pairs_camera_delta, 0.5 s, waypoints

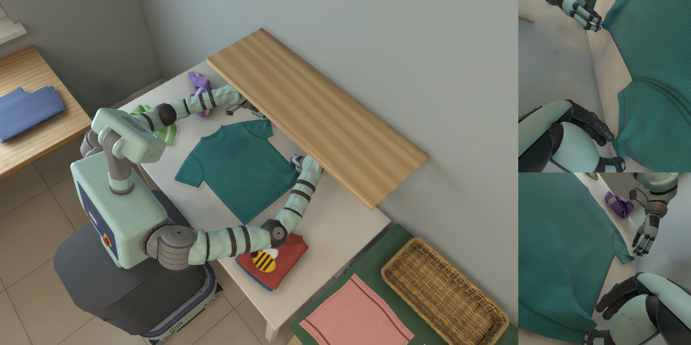R 156 -11 1450, 10 45 89, -48 -76 44, 23, tips 13 22 104, 17 57 105, 3 57 105. L 19 -245 1588, 25 16 95, -87 -40 30, 22, tips 13 -22 104, 17 -54 105, 4 -59 105. Base. Camera 1276, 0 -51 -86

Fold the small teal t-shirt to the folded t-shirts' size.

R: position x=+3 y=+0 z=-11 rotation rx=+0.2 ry=+14.5 rz=+30.6 grip=+1 thumb thumb_x=+0 thumb_y=-1 thumb_z=+0 index index_x=+1 index_y=+0 index_z=+0 middle middle_x=+0 middle_y=+0 middle_z=+0 | L: position x=-2 y=+4 z=-13 rotation rx=-6.6 ry=-11.5 rz=-14.5 grip=+1 thumb thumb_x=+0 thumb_y=+0 thumb_z=+0 index index_x=+0 index_y=-3 index_z=+1 middle middle_x=-1 middle_y=+2 middle_z=+0 | base forward=+0 left=+0 turn_left=+0.0
